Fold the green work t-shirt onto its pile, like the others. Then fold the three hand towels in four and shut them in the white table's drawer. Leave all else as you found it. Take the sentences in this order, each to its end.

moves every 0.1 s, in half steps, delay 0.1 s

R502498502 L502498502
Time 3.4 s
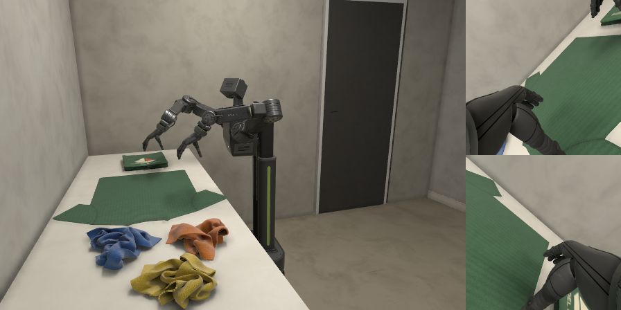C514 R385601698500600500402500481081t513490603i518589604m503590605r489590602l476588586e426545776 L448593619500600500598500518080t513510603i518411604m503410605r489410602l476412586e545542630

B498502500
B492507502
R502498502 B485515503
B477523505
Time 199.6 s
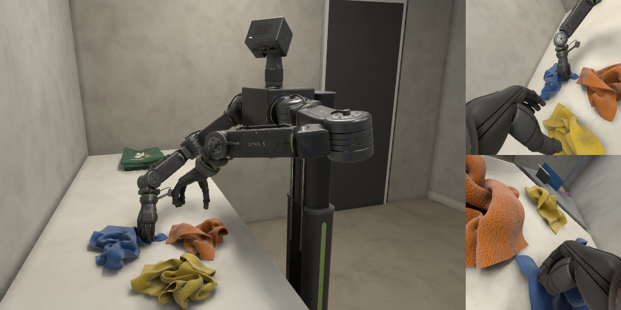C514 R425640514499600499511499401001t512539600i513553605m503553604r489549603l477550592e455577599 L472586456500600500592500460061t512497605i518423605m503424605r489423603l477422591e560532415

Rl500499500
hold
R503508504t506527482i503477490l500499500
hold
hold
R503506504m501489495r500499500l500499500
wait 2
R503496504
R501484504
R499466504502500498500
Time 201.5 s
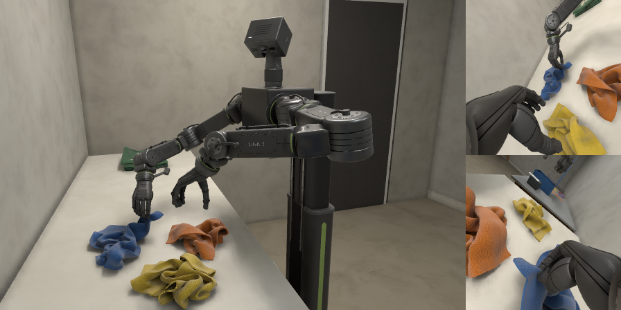C514 R422618517500600497507497400001t513539601i516553606m503552605r489546603l477548592e451569607 L472586456500600500592500460061t512497605i518423605m503424605r489423603l477422591e560532415

R483406540492512500500i501475489
R485406540492514500500
R487406539490514500500
R489408539488514500500
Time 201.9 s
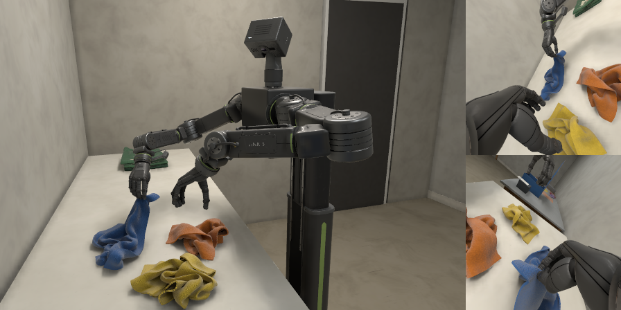C514 R419604522500600493500493400001t513540601i516553606m503552605r489546603l477547592e450562615 L472586456500600500592500460061t512497605i518423605m503424605r489423603l477422591e560532415

R489408539488514500500
R489408539488516500500
R490408541488516500500
R490408541486516501500
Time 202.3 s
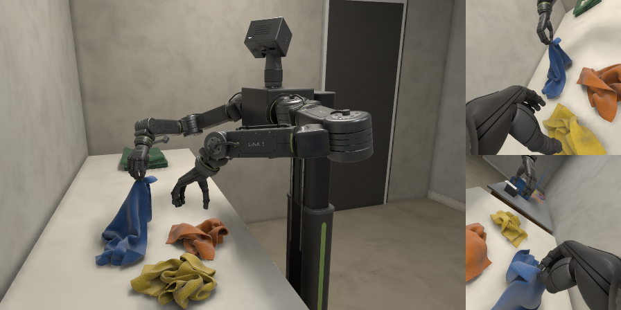C514 R417587529499599486491486401001t513540601i517553606m503552605r489546603l477547592e451557623 L472586456500600500592500460061t512497605i518423605m503424605r489423603l477422591e560532415

R491412540486514501500
R493422536488512502500
R496432533490512502500
R497446527492510502500
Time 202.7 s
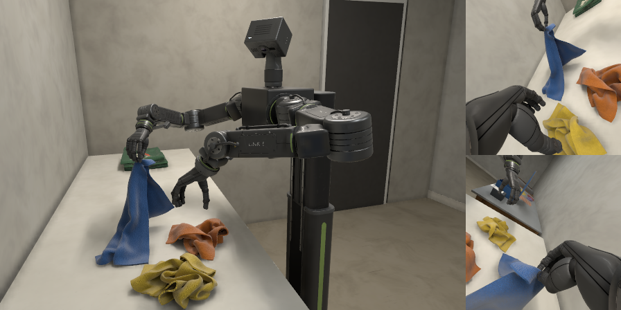C514 R415572535496598479482478404001t513540601i517553606m503553605r489546603l477547592e453553630 L472586456500600500592500460061t512497605i518423605m503424605r489423603l477422591e560532415

R498460521e505480517
R500476512496504501500
R501488506
hold
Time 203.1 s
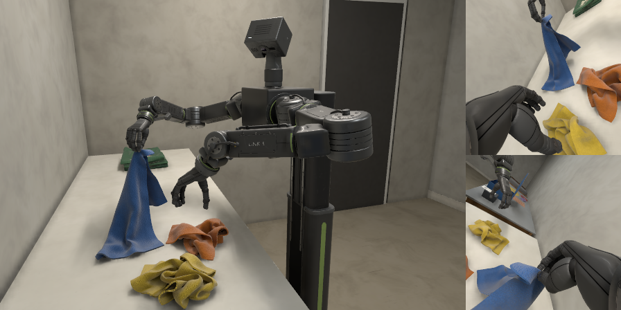C514 R414565539495597475478475406000t513540601i517553606m503553605r489546603l477547592e455549634 L472586456500600500592500460061t512497605i518423605m503424605r489423603l477422591e560532415

hold
hold
hold
hold
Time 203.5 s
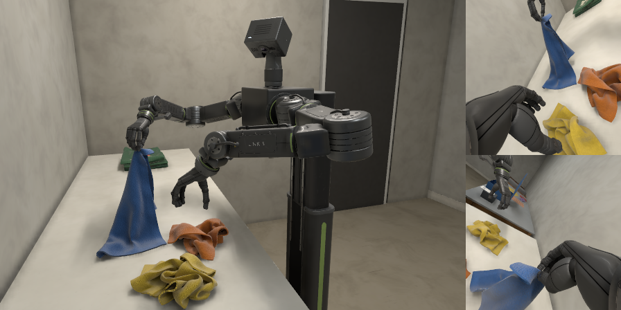C514 R414564539494597475478474406000t513540601i517553606m503553605r489546603l477547592e455549634 L472586456500600500592500460061t512497605i518423605m503424605r489423603l477422591e560532415

hold
hold
hold
hold
